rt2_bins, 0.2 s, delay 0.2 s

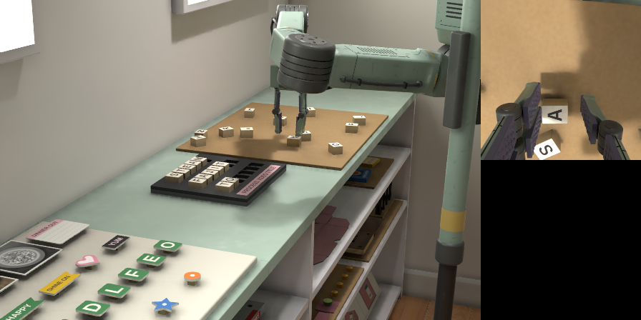R 595 162 61, 0 1 -100, 77 63 0, 39. Base. Camera -855 1239 547, 80 -52 -30, -54 -84 0

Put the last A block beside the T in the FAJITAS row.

0 128 128 128 128 128 128 172 128 128 128
